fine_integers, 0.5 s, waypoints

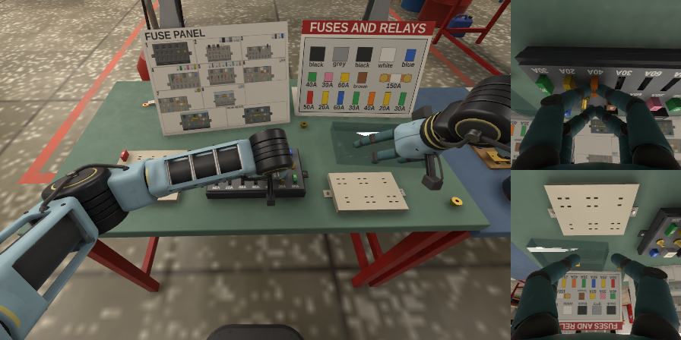R 473 -296 169, 50 1 -87, -2 100 0, 41, tips 18 -29 131, 19 29 131, -19 66 131, -19 -66 131. L 505 -35 61, 50 -3 -86, -1 100 -4, 2, tips 18 7 130, 19 -11 131, -19 -5 130, -19 4 130. Base. Head 0 52. Camera 127 -2 542, 62 0 -78, 0 -100 0
47340,-29591,16940,-229,26167,63,4115,1814,-2879,13086,1857,2856,13087,-1857,6614,13134,-1857,-6630,13134,50537,-3485,6108,-219,26162,-518,157,1801,668,12987,1857,-1109,13108,-1857,-479,13016,-1857,441,12995,0,0,0,-5,8992

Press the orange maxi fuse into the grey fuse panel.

47438,-29605,16943,-228,26172,64,4113,1816,-2959,13093,1857,2838,13074,-1857,6635,13140,-1857,-6598,13141,50593,-3488,6421,-199,26143,-442,0,1814,-73,12595,1857,81,12424,-1857,571,12416,-1857,-559,12345,-9,-9,-3,-9,8993
